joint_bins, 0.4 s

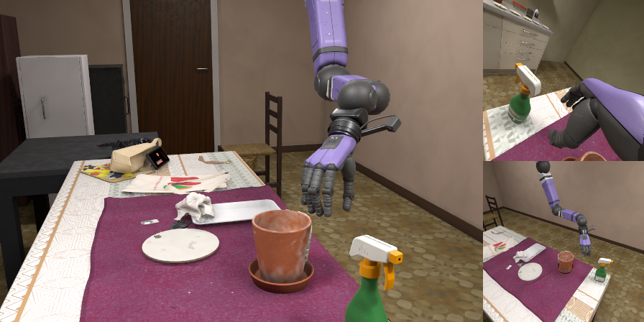R joints -46 16 80 47 -49 7, 491 317 235, 14 15 -98, 99 -11 13, 57, tips 15 11 122, 21 84 123, 4 84 123, -12 85 119, -28 85 105. Torso joints 484. Base. Camera 1233 679 536, -76 -60 -25, -62 79 -1

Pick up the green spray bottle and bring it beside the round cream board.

133 165 78 102 133 196 158 128 128 128 128 128 128 128 128 128 128 128 128 128 128 128 128 128 128 128
